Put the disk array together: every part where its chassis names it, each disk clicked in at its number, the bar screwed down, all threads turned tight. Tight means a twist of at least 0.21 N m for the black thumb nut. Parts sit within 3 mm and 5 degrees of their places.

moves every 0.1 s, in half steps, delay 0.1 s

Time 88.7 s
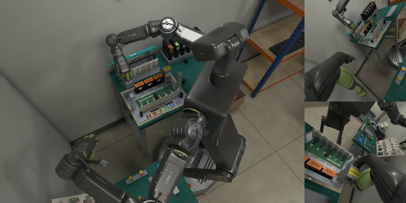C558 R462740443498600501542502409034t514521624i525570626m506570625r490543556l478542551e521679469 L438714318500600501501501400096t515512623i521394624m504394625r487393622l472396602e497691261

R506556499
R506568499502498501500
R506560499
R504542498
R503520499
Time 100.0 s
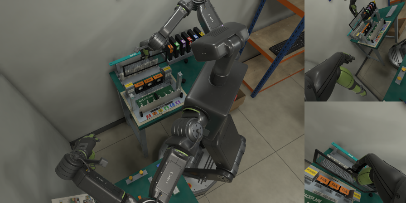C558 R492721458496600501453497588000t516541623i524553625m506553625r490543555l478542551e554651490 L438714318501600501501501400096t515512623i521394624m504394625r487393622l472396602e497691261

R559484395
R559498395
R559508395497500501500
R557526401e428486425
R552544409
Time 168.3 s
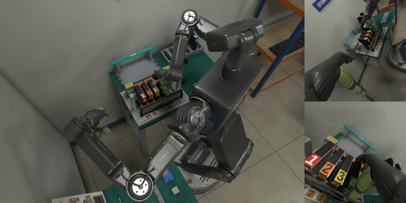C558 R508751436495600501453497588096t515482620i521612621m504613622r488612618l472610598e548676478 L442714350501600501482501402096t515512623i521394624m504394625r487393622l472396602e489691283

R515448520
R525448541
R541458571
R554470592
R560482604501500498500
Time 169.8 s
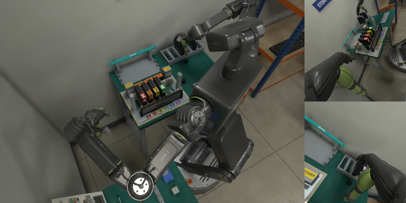C558 R546740504497600500453499588096t515482620i521612621m504613622r488612618l472610598e634677503 L442714350501600501482501402096t515512623i521394624m504394625r487393622l472396602e489691283

R560514604
R560516604
R560518604501502498500
R556516599
R552514588500500500500
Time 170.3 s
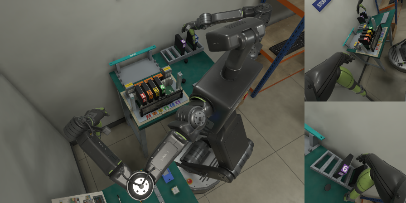C558 R561745529499600500453499588096t515482620i521612621m504613622r488612618l472610598e648683497 L442714350501600501482501402096t515512623i521394624m504394625r487393622l472396602e489691283

R541512569500500500500
R528508548
R515504525
hold
hold
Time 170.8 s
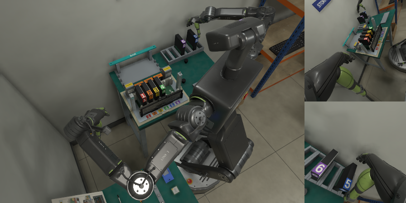C558 R570748546499600500453500588096t515482620i521612621m504613622r488612618l472610598e652685495 L442714350501600500482501402096t515512623i521394624m504394625r487393622l472396602e489691283

hold
hold
hold
R499498497
hold
hold
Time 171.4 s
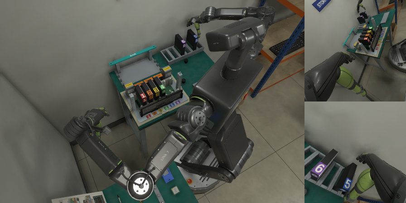C558 R570748545499600500453500588096t515482620i521612621m504613622r488612618l472610598e652685495 L442714350501600500482501402096t515512623i521394624m504394625r487393622l472396602e489691283

hold
R501514498498500499500
R501528498498502499500t500504503i500496503m500495503r500496503l500495504
R503534499
R503530499t500505503i500493503m500495503r500495503
R503518499t500507502i500493502m500494501r500494501l500496503
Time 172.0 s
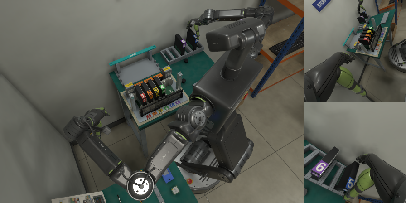C558 R570753545500600499454501589096t515484622i521609623m504609624r488610620l472606601e650685496 L442714350501600500482501402096t515512623i521394624m504394625r487393622l472396602e489691283

R501506498t500506502i500499500m500494500r500494500l500496502
Rt500501500i500501500m500495500r500495500
Rt500506502i500497501m500498501
Rt501523504i500486504m500494502
Rt501540503i499477505m500488502
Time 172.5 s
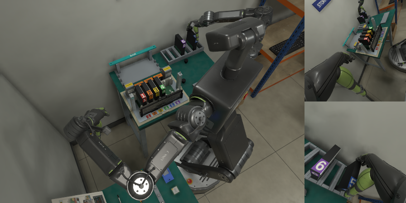C558 R570755545500600499454500589096t515489623i521607623m504605625r488602622l473598606e650685496 L442714350501600500482501402096t515512623i521394624m504394625r487393622l472396602e489691283

Rt502544501i499476504m500486501
Rt502545501i499473505m500482500r500497500l499501500
R502498501i499472505
R502480501
R502458501
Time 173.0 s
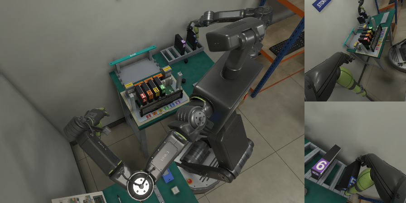C558 R570755545500600499454501589096t515492624i521606624m504605625r488599622l472599605e650685496 L442714350501600500482501402096t515512623i521394624m504394625r487393622l472396602e489691283

R498438499
R499426497
R497416491
R492408483
R483400464
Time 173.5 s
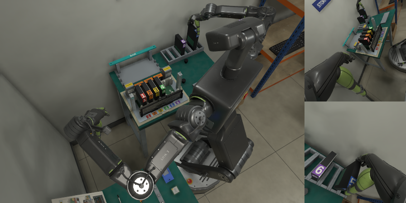C558 R569739544499600499454501589096t515492624i521606624m503605625r488599622l472599605e652684495 L442714350500600500482500402096t515512623i521394624m504394625r487393622l472396602e489691283

R473394443
R463402422
R457414410e471464514
R452428400t500544501
R450438396
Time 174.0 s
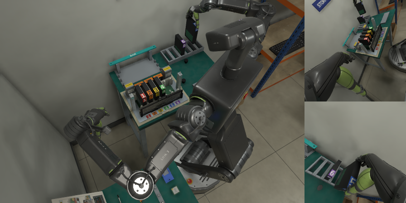C558 R562717529499600499454500589096t515492624i521606624m503605625r488599622l472599605e649680497 L442714350501600500482500402096t515512623i521394624m504394625r487393622l472396602e489691283

R449450393
R449456390
R446466386499498502500e423438513
R446474386e415432508
R446482386e402432502
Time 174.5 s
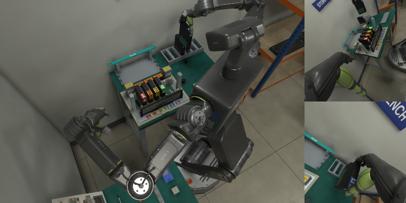C558 R548705501499600499454500589096t515492624i521606624m503605625r488599622l472599605e633666501 L442714350501600500482500402096t515512623i521394624m504394625r487393622l472396602e489691283

R445488385e390436495
R446496386e382440485
R446504386499498502500e375446474
R448516388e372456464
R450528391499500502500e369470455
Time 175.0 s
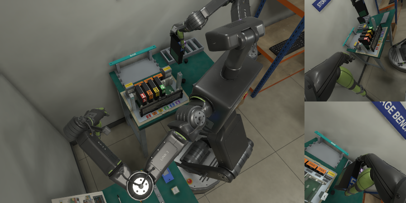C558 R531704467499600499453500588096t514492624i521606624m503605625r488599622l472599605e595647496 L442714350501600500482500402096t515512623i521394624m504394625r487393622l472396602e489690282

R453544398e371486449
R457558406e376502445
R468574425e393522452
R478582447e412536462
R490572472499498502500e442536475
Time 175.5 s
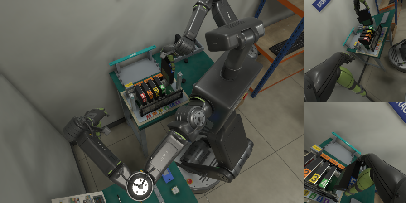C558 R519721443499600499453500588096t514492624i521606624m504605625r488599622l472599605e565650483 L442714350501600500482501402096t515512623i521394624m504394625r487393622l472396602e489691282

R499550487
R504524498
hold
hold
hold
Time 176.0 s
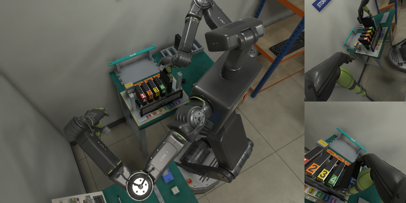C558 R518731440498600499453500588096t514492624i521606624m503605625r488599622l472599605e560654482 L442714350501600500482500402096t515512623i521394624m504394625r487393622l472396602e489691283

hold
hold
R503494502
hold
hold
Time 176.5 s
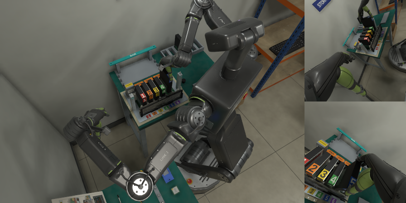C558 R518731440498600499453500588096t514492624i521606624m503605625r488599622l472599605e561654482 L442714350501600501482501402096t515512623i521394624m504394625r487393622l472396602e489691282

R504494501
hold
hold
R503496499500502500500
R503498499498504499500
R503506499498504499500
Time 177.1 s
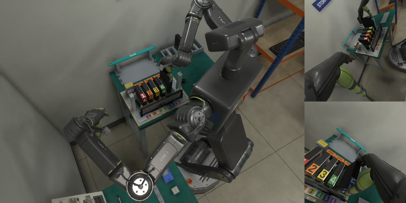C558 R518731440498600499453500589096t514492624i521606624m503605625r488599622l472599605e561654482 L442714350501600500482501402096t515512623i521394624m504394625r487393622l472396602e489691282

R503514499
R503522499
R502528501
R503538499t502543501i499472505m501482500
R503544499
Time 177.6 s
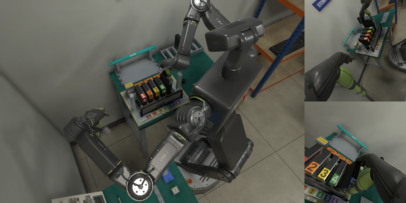C558 R518737440499600498455501589096t514492624i521606624m503605625r488599622l472599605e558657482 L442714350501600500482501402096t515512623i521394624m504394625r487393622l472396602e489691283

R503546499
R503542499
R503532499
R503520499
R504508501
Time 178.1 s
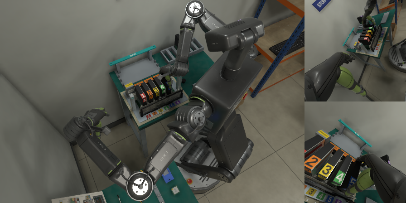C558 R517750440499600498455501589096t515492624i521606624m504605625r488599622l472599605e553666481 L442714350501600500482501402096t515512623i521394624m504394625r487393622l472396602e489691282

hold
hold
R503502499
R503510499
R504516501
R504522501
